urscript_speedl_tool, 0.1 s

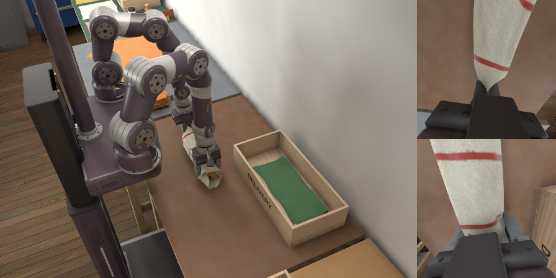R -68 1082 1034, 0 100 1, 93 0 37, 68. L -156 1065 1251, 0 100 1, -93 0 -37, 8. Base. Camera 1923, -4 66 75, 100 6 0

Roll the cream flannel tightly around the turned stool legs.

speedl(in_tool([-0.201, 0.021, 0.000, 0.00, 0.00, 0.00]), a=5) # right
rq_move(76) # right
speedl(in_tool([0.195, -0.018, 0.002, 0.00, 0.00, 0.00]), a=5) # left
rq_move(238) # left
set_base([0.000, 0.000, 0.00])
